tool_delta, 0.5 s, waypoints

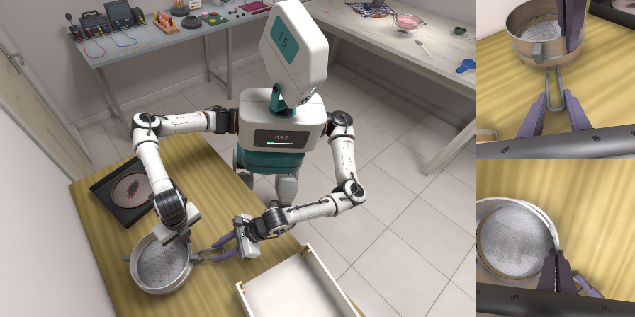R -159 789 278, 0 100 0, 75 0 66, 4. L -55 834 254, -67 73 -13, -19 0 98, 35. Base. Camera 1708, 2 78 62, 100 -2 0

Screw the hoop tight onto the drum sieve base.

R449482501500499572496 L500500500500500500466 B500500500
